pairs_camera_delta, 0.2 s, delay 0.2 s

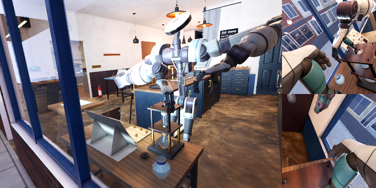R 164 78 910, 4 97 23, 8 22 -97, 99, tips 21 -2 153, 34 118 155, 9 118 155. L 347 -17 812, -20 96 18, 97 16 19, 68, tips 21 -14 153, 34 -102 155, 9 -102 154. Base. Camera 1338, -6 -97 -22

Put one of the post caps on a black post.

R: position x=-28 y=-54 z=+43 rotation rx=-0.9 ry=-0.6 rz=-0.4 grip=-10 thumb thumb_x=+0 thumb_y=+6 thumb_z=+0 index index_x=+0 index_y=-7 index_z=+0 middle middle_x=+0 middle_y=-7 middle_z=+0 | L: position x=+0 y=+0 z=+0 grip=+1 thumb thumb_x=+0 thumb_y=+0 thumb_z=+0 index index_x=+0 index_y=+0 index_z=+0 | base forward=+0 left=+0 turn_left=+0.0
